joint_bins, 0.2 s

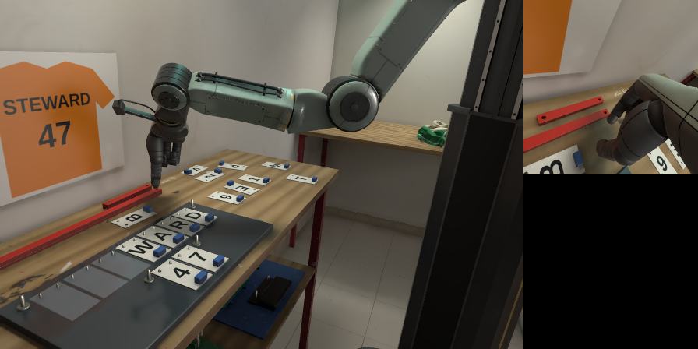R joints 18 24 75 -35 -86 83, 625 -295 76, 13 -2 -99, -17 -99 -1, 18, tips 20 30 149, 20 82 150, 8 52 90, -13 48 79. Torso joints 787. Base. Camera 689 551 381, -35 -88 -33, -94 35 6

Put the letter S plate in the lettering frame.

146 130 124 127 126 139 39 128 128 128 128 128 128 128 128 128 128 128 128 128 128 128 128
